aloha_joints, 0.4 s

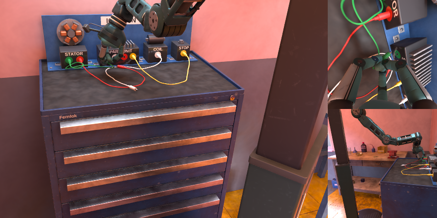R joints 28 38 62 35 -99 52, 611 -201 1012, 41 -15 -90, 10 -97 21, 3, tips 0 -9 152, -10 -6 134, -8 4 149. Torso joints 839. Base. Camera -199 643 1418, 48 -74 -47, -83 -56 5
[0.485, 0.662, 1.077, 0.609, -1.724, 0.903, 0.02, 0.000, -0.009, 0.152, -0.010, -0.006, 0.134, -0.008, 0.004, 0.149, 0.839, 0.000, 0.000, 0.000]

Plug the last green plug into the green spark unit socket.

[0.484, 0.643, 1.110, 0.605, -1.682, 1.013, 0.00, 0.000, -0.003, 0.149, -0.009, -0.006, 0.134, 0.003, -0.001, 0.142, 0.839, 0.000, 0.000, 0.000]
